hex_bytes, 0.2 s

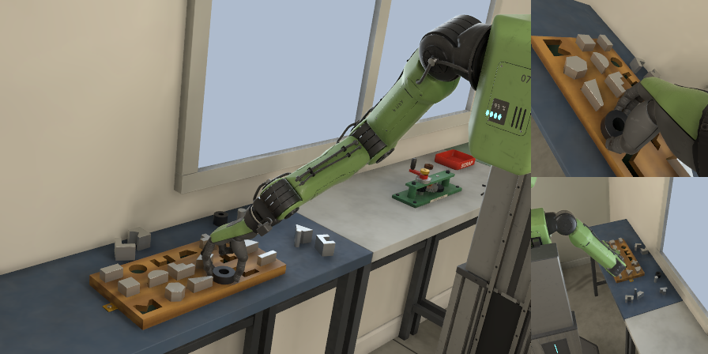R -5 746 1291, 2 100 -1, -94 2 34, 42, tips 16 18 125, 24 75 125, 7 75 125, -10 43 56. Camera 786, 4 37 93, 99 -12 0

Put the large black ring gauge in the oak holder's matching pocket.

8037F980B800800800B6E7F179F82180782880D80282C80D800800800
